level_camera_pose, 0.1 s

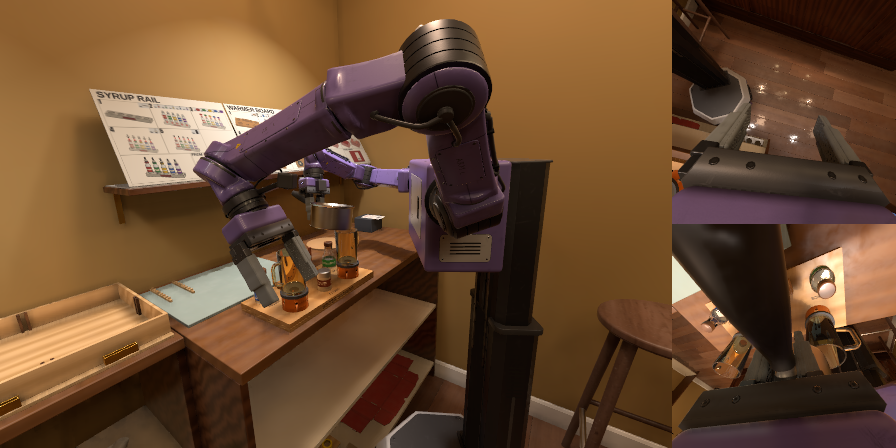R -76 201 966, 1 97 -26, 74 17 66, 29. L -80 193 429, 48 83 -28, -51 0 -86, 88. Base. Camera 428, -1 23 97, 100 4 0
R481550492501597474574517566029 L480548357548583472449500414088 B500500500

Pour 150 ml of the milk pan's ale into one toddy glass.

R481550491502596473573517566000
